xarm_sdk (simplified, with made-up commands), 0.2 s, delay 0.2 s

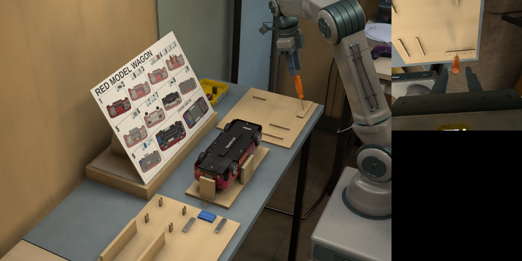R 414 -287 165, -28 0 -96, 0 -100 0, 35. Camera -48 1219 983, 40 -72 -57, -88 -48 -2
arm.set_servo_cartesian([413.7, -287.0, 164.9, -179.8, 16.0, -0.1])
arm.set_gripper_position(272)

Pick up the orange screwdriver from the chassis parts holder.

arm.set_servo_cartesian([407.3, -284.0, 152.6, -180.5, 15.6, 3.3])
